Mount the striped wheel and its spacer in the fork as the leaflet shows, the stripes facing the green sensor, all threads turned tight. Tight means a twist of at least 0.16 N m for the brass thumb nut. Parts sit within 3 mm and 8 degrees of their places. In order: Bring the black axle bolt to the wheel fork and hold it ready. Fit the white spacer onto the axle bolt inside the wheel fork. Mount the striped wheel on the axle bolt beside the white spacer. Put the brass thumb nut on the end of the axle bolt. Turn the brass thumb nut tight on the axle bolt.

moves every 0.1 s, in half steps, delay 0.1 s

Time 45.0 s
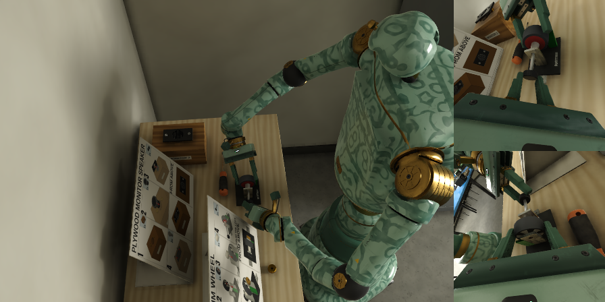C554 R502840458524554420406534495059e547776530 L502839437453553571576564503026e567780345

L500500513
L500498513
L500498510
R500502500 L502500509
L502500509
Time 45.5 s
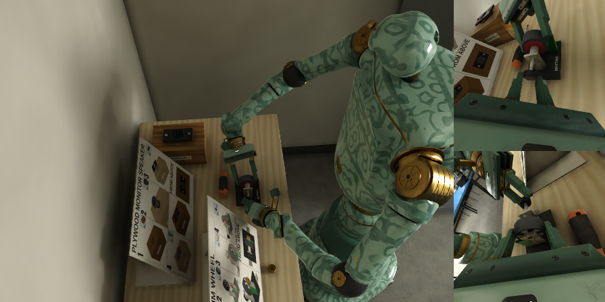C554 R502840458524554419406534495059e547776529 L501839440452552571576565504026e567781347

R502496499
R504492499
R504498499 L500498503
R503506500
R497500500 L500500503
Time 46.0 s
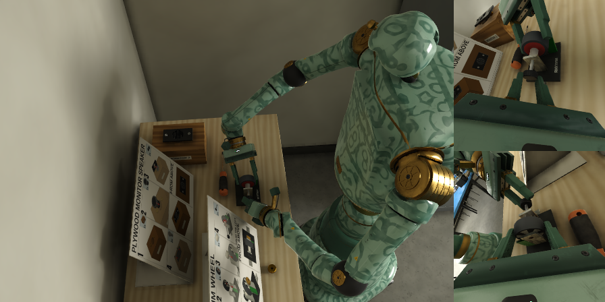C554 R503840458524554419406534495059e548776530 L502839441452552571576565503026e567782348

R494494499
R497496500 L501500504
R502500499 L502500506
hold
hold
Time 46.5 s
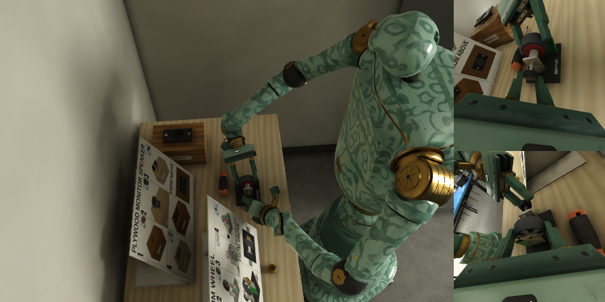C554 R502840457524554419406534495059e547776529 L501839442452552571576565504026e567782349

hold
R501498502 L501498502
R501498502498502501500 L501498507497500500500
L500498513
L501498514
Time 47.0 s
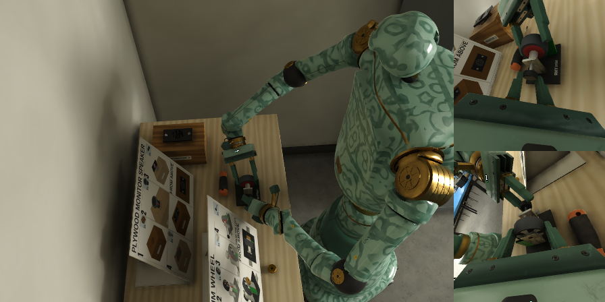C554 R503840458523553419406534495059e548776530 L501839443452553570576565503026e567783350

L503498513
L500500510
R503498500504502499500 L500500510506502501500
R503498500506502501500 L500500510
R498500501497498500500 L502498506497498500500
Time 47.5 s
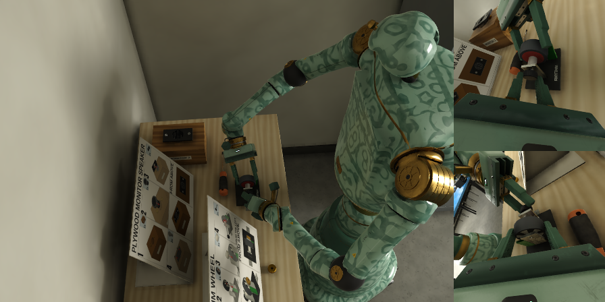C554 R503840458522555419406534497059e548776530 L501839446453551572576565504026e566784352

R498502501490492500500 L502496503489494499500
R500498500498494501500 L501500502498494501500
R500496500511498501500 L501500502511498501500
R501498502503506500500 L500498503503506500500
R504502502490512500500 L498496504490512500500
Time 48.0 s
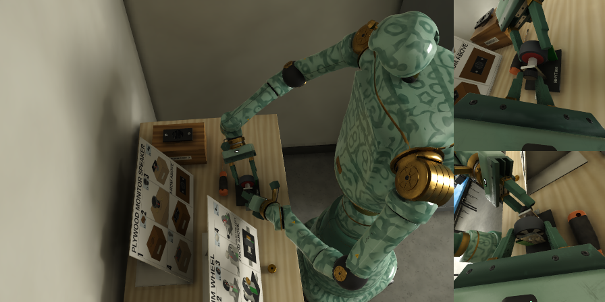C554 R502840458525556421406533494059e547776529 L501839446451551570576565506026e569786353

R501500502493506501500 L501498504494506499500
R501500502503496500500 L502500503503496500500
L502500503
R501498502
L500498503502500499500
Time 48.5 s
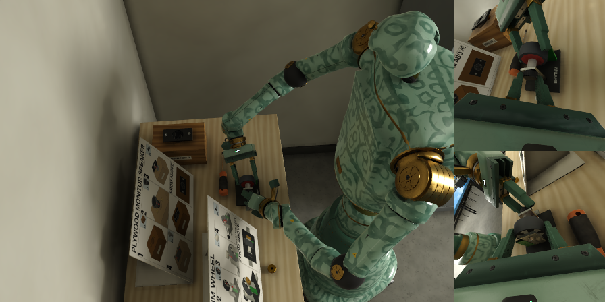C554 R503840458523553419406533495059e548777530 L501839447452553570576565503026e567785354

hold
hold
R500500500500500500517 L500498503501500502522
hold
hold
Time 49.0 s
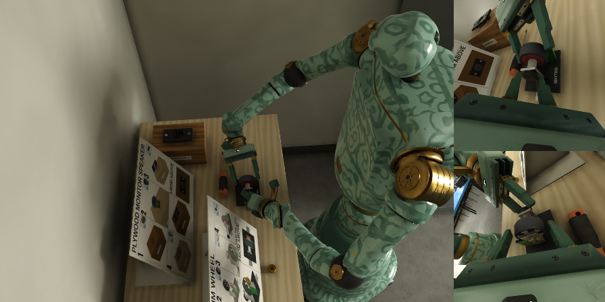C554 R503840458523553419406533495076e548777530 L501839447452552570576565503046e567785354

hold
R500496500 L502500496
R500488503e495488509 L507492492
R501476504500498500500e495484519 L512482483
R501460507501496504500e499482528 L516468465500498500500
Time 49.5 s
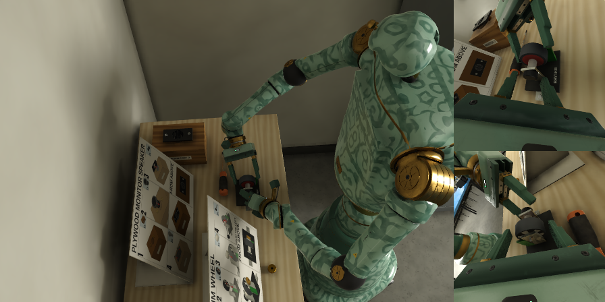C554 R502838458523554419406533495076e548775532 L502837446452552570576565503048e568784351

R501448502501490512500 L516454446500496500500
R502446493503482520500 L510440431500492500500
R506454482505476529500 L504436421500490500500
R506462472505470539500 L499432414500490500500
R510468467506466543500 L495430412500490500500
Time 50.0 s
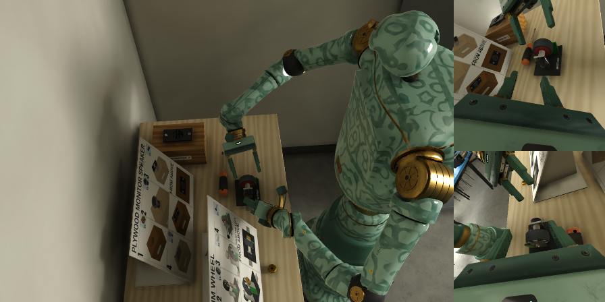C554 R503826456524560424403516482076e547770537 L505824429448553567576565508048e575779338

R512470463506466543500 L495430412500490500500
R512472463506464543500 L495432412502490499500
R509472463507464545500 L495430412503490500500
R509472463507466545500 L492430412501490502500
R510472464506466543500 L494430411500490500500
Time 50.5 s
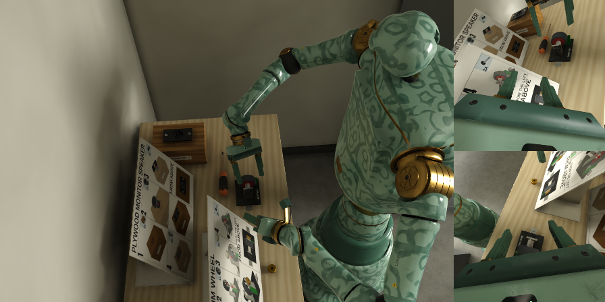C554 R506819447519573435416478451076e544767536 L505805406442553562575565515048e583763320

R510474464506464543500e483486488 L495430412500490500500
R511482459506464543500e482490481 L495436420500492500500
R510492451507466545500 L495446432501492502500
R512506447507466545500 L497460451501494502500
R512514445507466545500 L498474468
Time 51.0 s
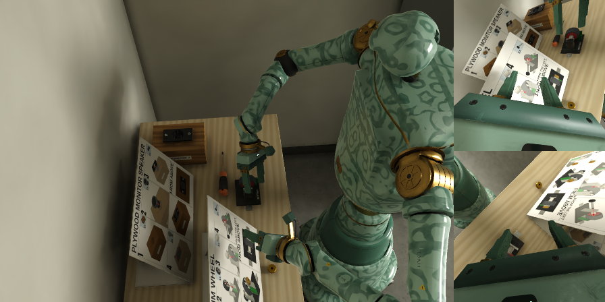C554 R509814435506582443452453426076e540765532 L505789385437552557573565521048e591741309

R513520442506466543500 L499488486
R513522439505464545500
R513522439506466546500
R513524439507466545500
R513524439507466545500
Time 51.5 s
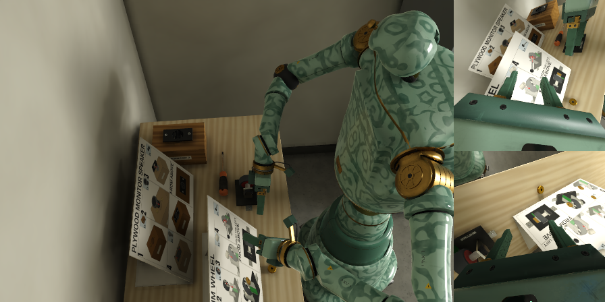C554 R512820419489584447501446416076e539770519 L505787382437552557573565521048e593737307

R513524442507466545500 L500500500
R514522440505466545500
R513524439505466545500
R513524439507466545500
R514524440507466545500
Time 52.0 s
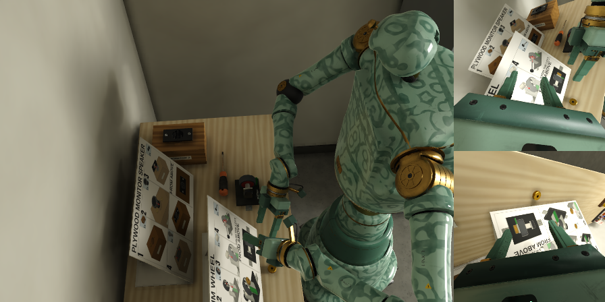C554 R516826402472578444548461421076e541774506 L505787382437552557573565521048e593737307

R514524440506466543500
R513524442506466543500
R512520447507468541500
R510518454504474535500
R508514468501482524500
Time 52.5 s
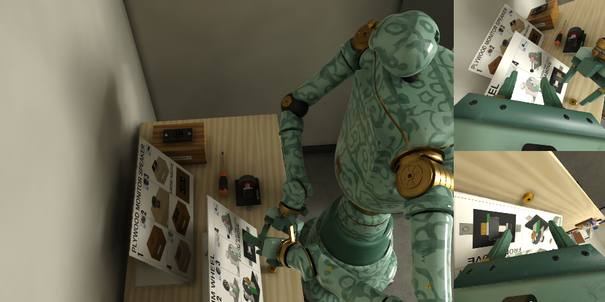C554 R520832386461568438580492441076e544776492 L505787382437552557573565521048e593737307

R506508482501488514500
R502504493501494507500
hold
hold
hold
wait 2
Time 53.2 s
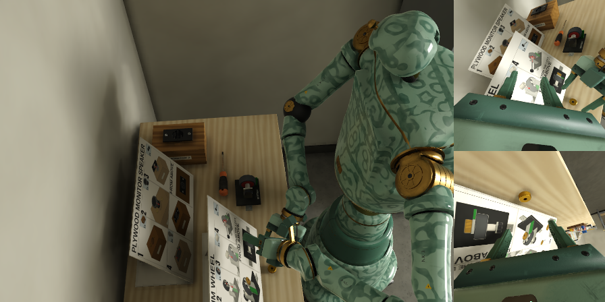C554 R521834383459564435585500447076e545777488 L505787382437552557573565521048e593737307

hold
R498502501
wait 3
R503498500500500500465
hold
hold
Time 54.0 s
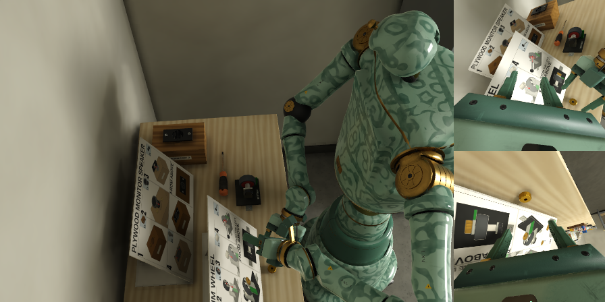C554 R521834383459564435585500447061e545777488 L505787382437552557573565521048e593737307

hold
R499504498
R498512497
R499524493
R500538490
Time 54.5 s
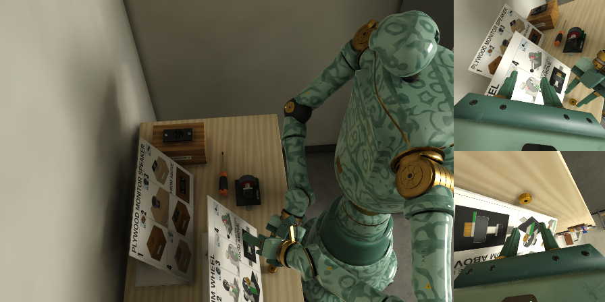C554 R520836382459564435585500447041e546777487 L505787382437552557573565521048e593737307

R497548490
R497554490
R499550493
R500540497
R500526500
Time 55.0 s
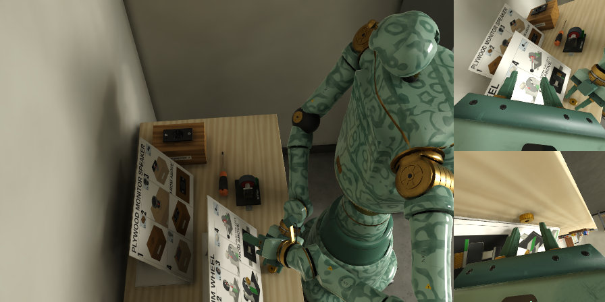C554 R520849379459564435585500447041e552780480 L505787382437552557573565521048e593737307

R501516502
R500508500
hold
hold
hold
R501500502501500502460
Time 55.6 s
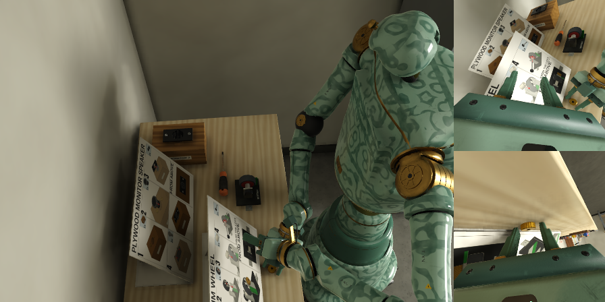C554 R520852379459564435585500447041e554781477 L505787382437552557573565521048e593737307

hold
hold
hold
R500496500
R500488500
R500474500499502498500
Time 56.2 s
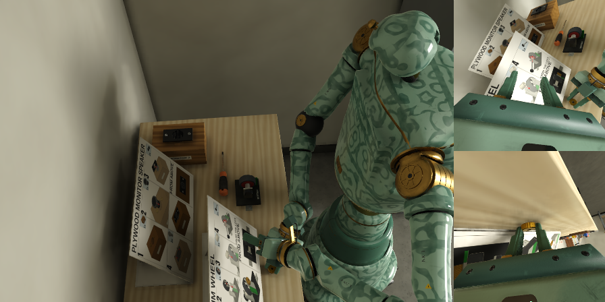C554 R520852380459564435585501447025e554781477 L505787382437552557573565521048e593737307

R500458500498506494500
R501440502494512487500
R500424503490518480500 L501502502
R499422511486526473500 L505512503499504498500
R496428524482532468500 L511528504498510497500
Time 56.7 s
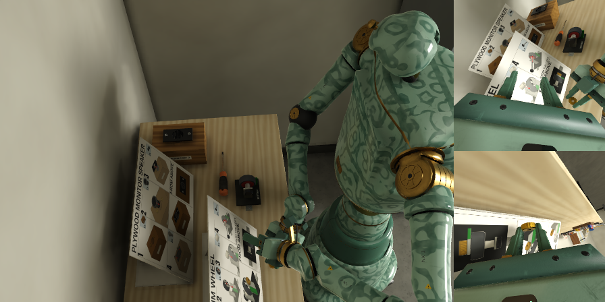C554 R520839380459566436580491440025e549779483 L505787382437552557573565521048e593737307

R492444545482536464500 L521550507496516495500
R488464565482538464500 L529572511494524492500
R485480581482538464500e515522577 L533586512493530491500
R483488592480538462500e518520585 L538594513493534491500
R481492596480536462500e518514588 L538594516493532491500
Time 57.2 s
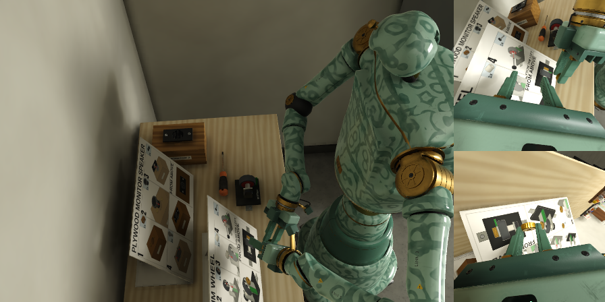C554 R517826394461569439548459423025e548782499 L510803384451558565579561505048e590742309

R481492599480538462500 L534590521493530491500
R483492598483538462500 L524578534495524494500
R481492599482538461500 L514564553498514497500
R481494599480538462500 L500546571500502500500
R483494598482536464500 L487528587501494504500
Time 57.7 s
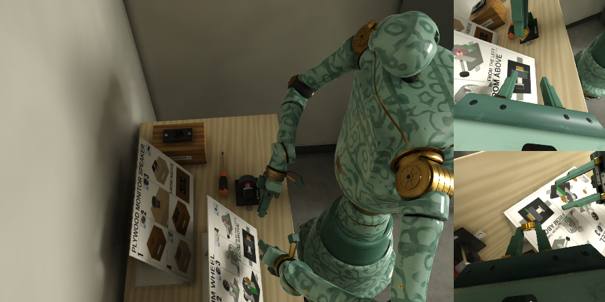C554 R512824420466572440502436423025e553783522 L517825393470563571581556484048e584756316

R484494596483536462500 L480518597503488508500
R483492598482538461500 L479514603506486508500
R481492599480538462500 L478512604506488508500
R481492596480536462500e528472565 L478514601505486506500
R483494592482536464500 L478514599505484506500
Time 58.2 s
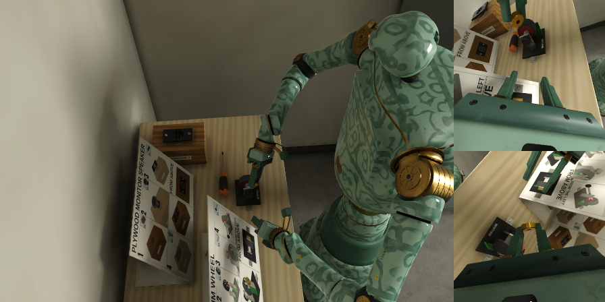C554 R506822446471573439454433442025e558777543 L511831419462559571579561493048e575770329

R485500588483536462500 L479514593505486506500
R487514577483536462500 L480516582505488506500
R487534558482536464500 L479518567504490505500
R494552535483536465500 L481518548
R498562517485532468500 L483516531
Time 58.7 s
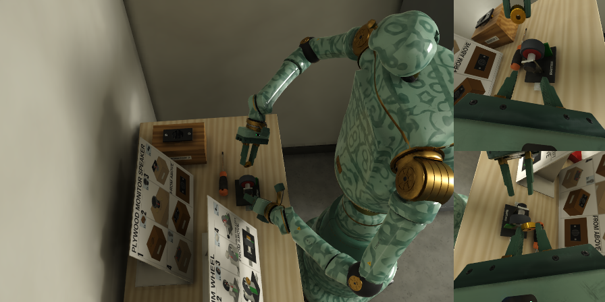C554 R501825467476573436418449474025e564771554 L505836442451554569576564504048e578789351

R501558504489524476500 L486512518
R500540500493516485500 L493508511
R501522502497508492500 L497504505
L498500501
hold
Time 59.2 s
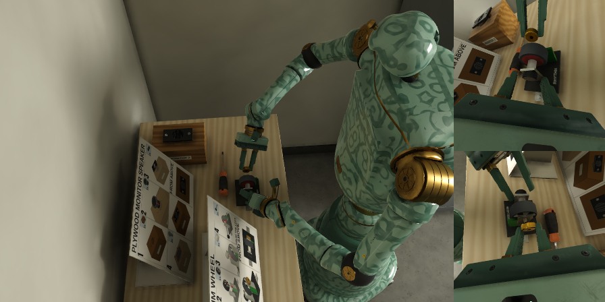C554 R501837469477571434406466495025e566776551 L501839447450553569576565505048e576791358

hold
R500498500500500500500
L500500497
L499500496498500501500
hold
hold
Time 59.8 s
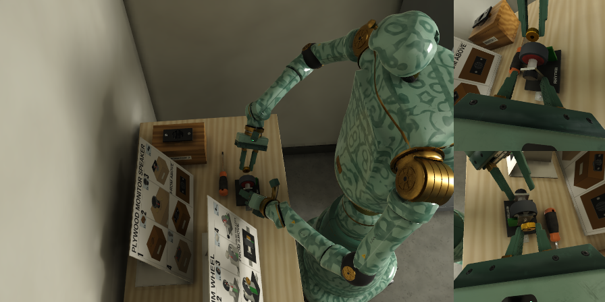C554 R501837469477571434406466495025e566776551 L501839447450554568576565504048e576791357

hold
L500498500500500500460
L500498500500500500460
L500500500500500500467
hold
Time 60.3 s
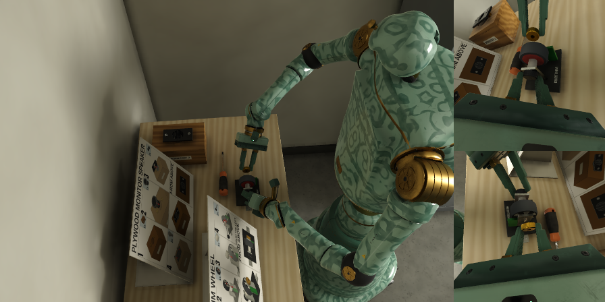C554 R501837469477571434406466495025e566776551 L501839447450554568576565504026e576791357

R500504497
R501510494
R502514493
R501516492498500501500 L500498500
R501516489
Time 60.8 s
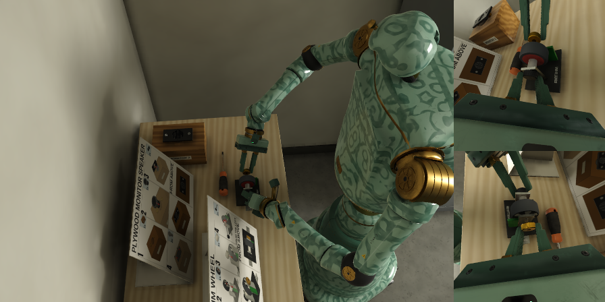C554 R501840468477571434406466495025e566777550 L501839447450553568576565504026e575791357

R501508489
R501502492500500497500
R501498492501500494500
R501500494500500480500 L500500500501500502500
R503500498501500456500
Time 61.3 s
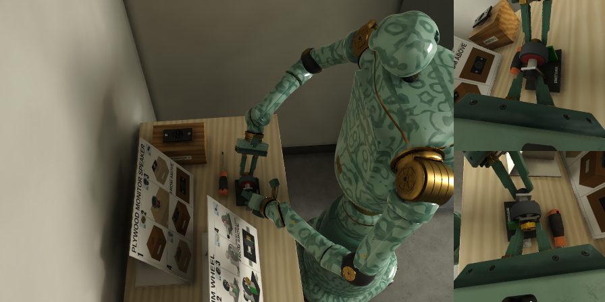C554 R501842466479572433405469496025e565778548 L501839446450554568576565504026e576791357

R504502499502500438500
R504502499502500428500
R504500499503500429500
R503500500503500436500
R501498502503500455500
